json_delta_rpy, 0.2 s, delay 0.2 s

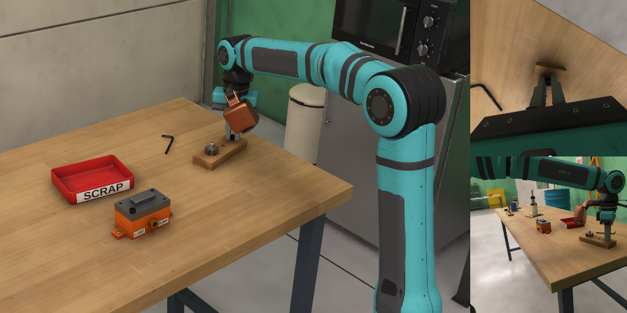R 634 -365 40, 0 0 -100, -96 -28 0, 12. Camera 3 1091 850, 34 -81 -48, -90 -42 6

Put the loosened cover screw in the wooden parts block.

{"arm": {"position": {"x": 0.8, "y": 0.1, "z": -0.6}, "grip": 0.24}}
